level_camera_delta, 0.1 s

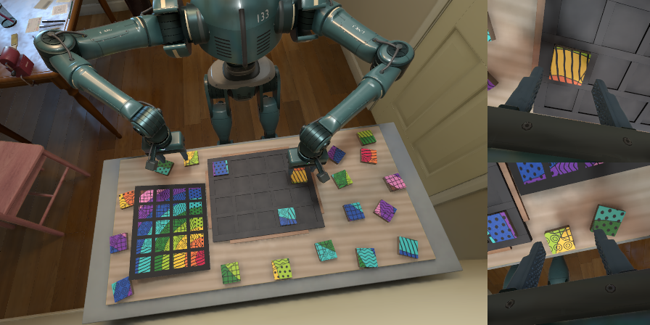R -258 684 328, -1 100 0, -99 -1 -12, 63. L 162 732 299, 1 100 -1, -99 1 -12, 63. Base. Camera 820, -4 91 41, 100 4 0

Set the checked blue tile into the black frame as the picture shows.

L500481500500500500500
